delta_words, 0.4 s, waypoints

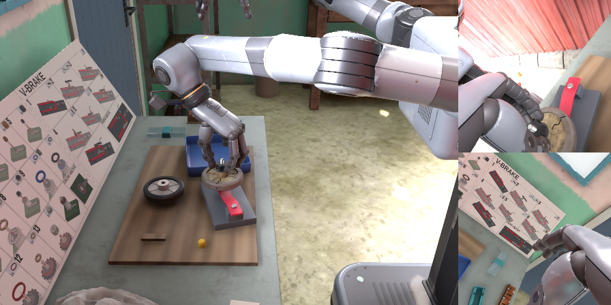R -15 249 1145, 0 100 0, -100 0 3, 96, tips 17 -13 122, 29 106 123, 6 107 125, -18 107 121. L -21 482 802, 0 100 -1, -93 0 37, 23, tips 17 -24 124, 25 -62 125, 6 -64 125, -13 -40 67. Camera 581, -1 49 87, 100 1 0

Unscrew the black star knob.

R right 0 L right 1 away 1 ccw 49 close 18t501486497i499506498m500507497r500500497
